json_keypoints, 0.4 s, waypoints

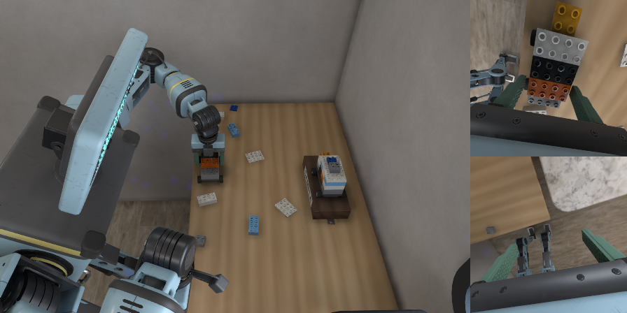R 377 -211 295, 0 0 -100, 0 -100 0, 110. L 359 367 74, 0 -1 -100, 100 9 0, 76. Base. Camera 502 -498 1066, -4 67 -74, 100 6 0
{"right": {"points": [377.1, -210.8, 414.8, 377.1, -145.8, 294.8, 377.1, -275.8, 294.8]}, "left": {"points": [359.0, 367.6, 193.6, 406.9, 371.4, 73.6, 310.8, 362.4, 73.7]}, "base": [0.0, 0.0, 0.000]}

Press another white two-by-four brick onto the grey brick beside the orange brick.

{"right": {"points": [377.1, -210.6, 415.2, 377.2, -145.6, 295.2, 377.1, -275.6, 295.2]}, "left": {"points": [359.1, 357.8, 218.1, 407.0, 361.9, 98.0, 311.0, 351.8, 98.2]}, "base": [-0.3, 0.3, 0.000]}
